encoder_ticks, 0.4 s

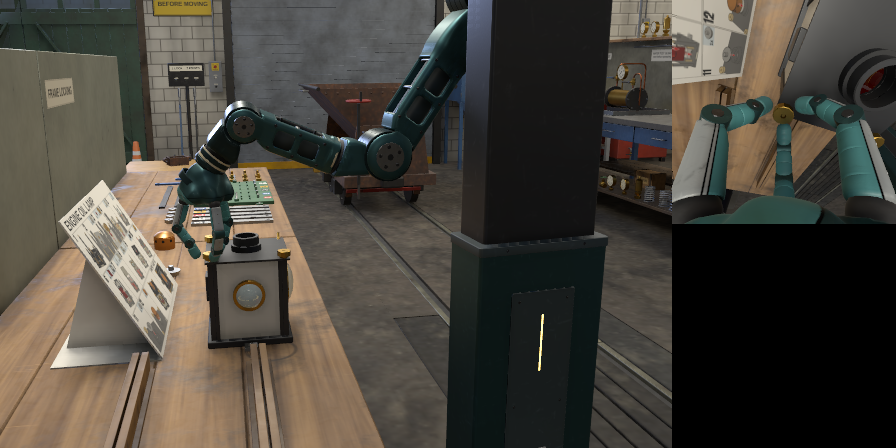R joints -88 27 86 -9 -73 -167, 118 508 188, 0 0 -100, -27 -96 0, 30, tips 0 -23 153, 20 12 152, -20 12 152. Torso joints 827. Base. Camera -1081 607 517, 94 -27 -23, -28 -96 -1
1050,2351,3023,1944,1217,146,30,0,-23,153,20,12,152,-20,12,152,827,0,0,2048

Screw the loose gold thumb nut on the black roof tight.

1049,2352,3017,1934,1216,173,23,0,-19,153,16,10,152,-16,10,152,827,0,0,2048
